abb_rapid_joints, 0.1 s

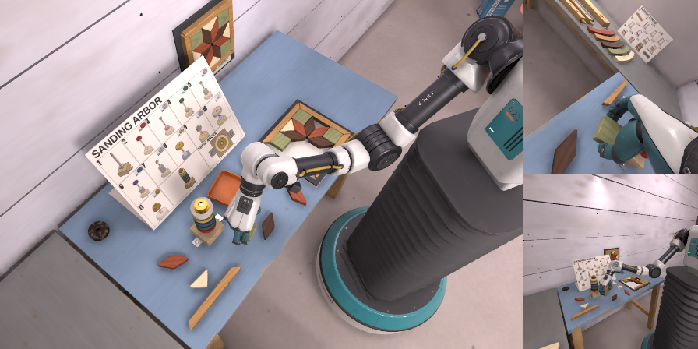R joints 36 -5 73 21 -80 -43, 599 -116 70, 1 0 -100, 69 72 0, 46, tips 15 16 124, 24 77 125, 6 77 125, -10 41 60, -21 40 54. Torso joints 390. Base. Camera 718 230 1051, -19 -44 -88, -93 35 3
MoveAbsJ [35.8,-4.7,72.7,21.4,-80.2,-43.3], vmax, fine, tool0;
g_MoveTo 46.2;
Set_thumb [14.9,15.9,124.0];
Set_index [23.5,77.0,125.4];
Set_middle [6.3,77.1,125.3];
Set_ring [-9.7,41.0,59.8];
Set_little [-21.1,39.8,54.0];
Set_torso [389.9];
Set_base [0.0,0.0,0.0];

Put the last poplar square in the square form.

MoveAbsJ [29.5,-2.8,83.9,22.1,-84.9,-40.2], vmax, fine, tool0;
g_MoveTo 31.5;
Set_thumb [15.0,20.4,123.6];
Set_index [23.6,75.0,124.8];
Set_middle [6.1,74.5,124.3];
Set_ring [-9.9,41.3,59.6];
Set_little [-20.6,39.8,53.9];
